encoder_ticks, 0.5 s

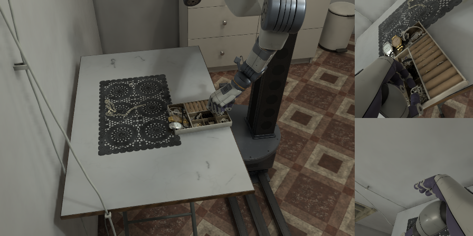R joints 27 28 -19 128 -126 55 -90, 507 -26 382, 4 99 -11, 99 -6 -13, 96, tips 15 -12 123, 21 106 124, 4 106 125, -13 107 122, -28 104 102. L joints -47 106 -36 135 -38 -53 136, 233 383 21, 0 0 -100, -100 -9 0, 4, tips 17 -32 107, 18 -59 109, 7 -45 64, -10 -42 57, -22 -41 52. Torso joints 666. Base. Camera 499 1326 858, -8 -74 -66, -99 13 -2
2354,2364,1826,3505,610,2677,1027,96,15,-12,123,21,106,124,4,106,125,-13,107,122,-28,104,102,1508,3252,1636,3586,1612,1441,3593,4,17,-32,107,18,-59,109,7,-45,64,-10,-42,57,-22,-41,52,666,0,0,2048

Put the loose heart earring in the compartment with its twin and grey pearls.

2354,2364,1826,3505,610,2677,1027,96,15,-12,123,21,106,124,4,106,125,-13,107,122,-28,104,102,1508,3252,1635,3586,1611,1440,3594,8,17,-32,106,17,-63,108,7,-44,68,-10,-41,61,-22,-40,55,666,0,0,2048
